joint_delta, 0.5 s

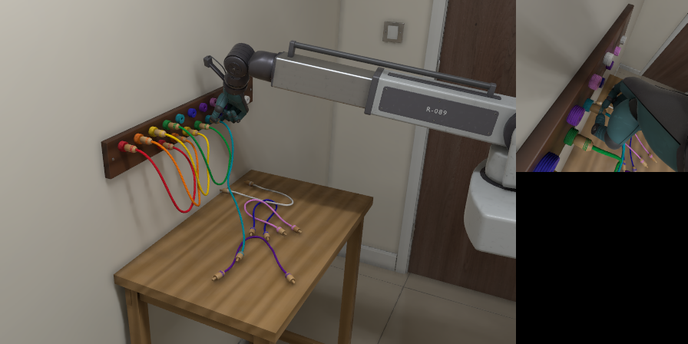R joints -5 97 219 -22 -79 108, 838 12 271, 42 29 -86, -1 -94 -33, 0, tips 18 35 104, 18 63 105, 7 33 70, -8 29 65, -16 31 57. Torso joints 703. Base. Camera 149 1295 784, 36 -83 -42, -91 -40 1

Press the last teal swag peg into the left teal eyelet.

R479507411527531323510t499492500i499506500m500502512r499501506l498501510 B500500500
